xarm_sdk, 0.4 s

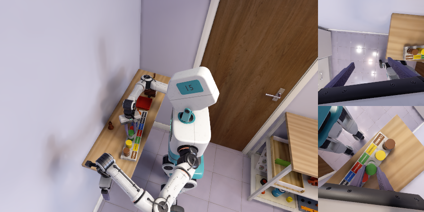R 403 -44 106, -6 10 -99, 90 43 -1, 42. L 441 370 234, 0 0 -100, 0 -100 0, 128. Base. Camera 258 752 1335, -2 -65 -76, -99 -7 9
right.set_servo_cartesian([402.6, -43.6, 106.3, -179.5, -6.7, 115.6])
right.set_gripper_position(278)
left.set_servo_cartesian([440.7, 369.9, 234.2, 180.0, 0.0, 0.1])
left.set_gripper_position(850)
base.move(0.0, 0.0, 0.0)

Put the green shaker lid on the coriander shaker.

right.set_servo_cartesian([403.5, -38.4, 94.6, -179.9, -6.9, 115.6])
right.set_gripper_position(225)
left.set_servo_cartesian([440.7, 369.7, 234.3, 179.9, 0.0, 0.1])
